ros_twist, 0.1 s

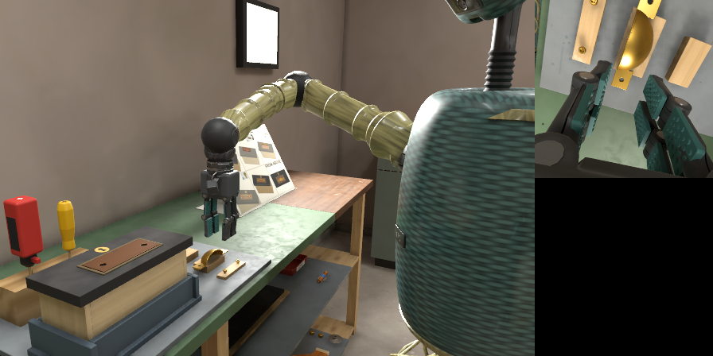R 581 -186 893, 1 1 -100, 92 -40 1, 36. Base. Camera 449 764 1257, 2 -97 -24, -100 -2 1

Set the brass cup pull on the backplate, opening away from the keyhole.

twist: {linear: {x: -0.015, y: -0.025, z: -0.043}, angular: {x: -0.03, y: 0.00, z: -0.08}}
gripper: {position: 0.036}
cmd_vel: {linear: {x: 0.000, y: 0.000}, angular: {z: 0.00}}
